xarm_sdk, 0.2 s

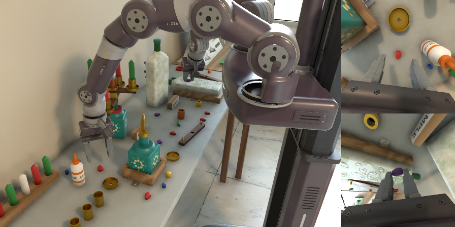R 281 -446 115, 19 -46 -87, 93 37 1, 24. L 525 119 63, 1 0 -100, 86 51 1, 55. Base. Camera 211 874 659, 10 -87 -49, -99 -12 2
right.set_servo_cartesian([281.4, -446.4, 115.2, 179.2, 30.0, 111.2])
right.set_gripper_position(221)
left.set_servo_cartesian([525.1, 119.4, 63.4, 179.5, 0.1, 120.7])
left.set_gripper_position(499)
base.move(0.0, 0.0, 0.0)

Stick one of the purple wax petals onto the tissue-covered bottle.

right.set_servo_cartesian([250.0, -490.0, 116.0, 179.9, 30.3, 107.1])
right.set_gripper_position(179)
left.set_servo_cartesian([525.1, 119.2, 63.4, 179.6, 0.1, 120.7])
base.move(0.0, -0.1, 0.0)
